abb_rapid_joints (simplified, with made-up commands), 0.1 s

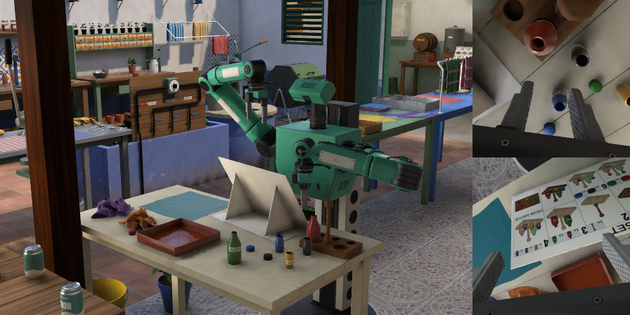R joints 154 39 -98 114 -29 100 -86, 304 -134 441, -4 0 -100, 30 96 -1, 110. L joints 99 55 -81 124 104 -101 20, 450 228 184, -1 0 -100, 78 62 -1, 39. Torso joints 521. Base. Camera 2202 1525 887, -71 -66 -24, -68 73 -1
T_ROB_R: MoveAbsJ [153.9,38.8,-98.1,113.8,-29.3,100.0,-85.8], v10, fine, tool0;
T_ROB_R: g_MoveTo 110.0;
T_ROB_L: MoveAbsJ [99.2,54.6,-81.4,124.1,104.2,-100.5,19.5], v10, fine, tool0;
T_ROB_L: g_MoveTo 39.5;
Set_torso [520.7];
Set_base [0.0,0.0,0.0];

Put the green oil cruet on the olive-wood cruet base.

T_ROB_R: MoveAbsJ [153.9,38.8,-98.1,114.0,-29.3,99.9,-85.7], v10, fine, tool0;
T_ROB_L: MoveAbsJ [99.2,49.5,-83.1,116.6,101.7,-100.0,13.9], v300, fine, tool0;
